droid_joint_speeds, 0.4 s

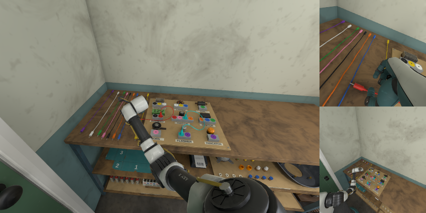R joints 39 11 80 -7 -76 50, 649 -351 32, 26 18 -95, 67 -74 5, 13, tips 17 28 107, 17 67 108, 6 44 74, -10 40 66, -22 39 60. Torso joints 309. Base. Head -41 34. Camera 91 -62 561, 59 -54 -60, -65 -76 4

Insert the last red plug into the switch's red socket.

[-0.01, -0.03, -0.07, 0.01, 0.04, 0.17, 0.87, 0.000, 0.000, 0.000, 0.000, 0.000, 0.000, 0.000, 0.000, 0.000, 0.000, 0.000, 0.000, 0.000, 0.000, 0.000, 0.000, 0.000, 0.000, 0.000, 0.00, 0.00]
